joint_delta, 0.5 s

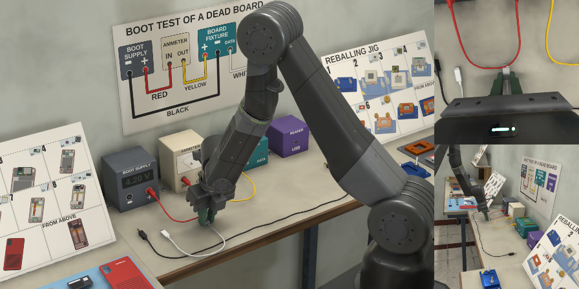R joints -23 48 105 -36 14 63, 550 118 16, 29 -3 -96, -11 -99 0, 15. Torso joints 453. Camera -571 928 968, 70 -53 -47, -61 -79 -3

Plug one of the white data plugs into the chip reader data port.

R515472516535506449485
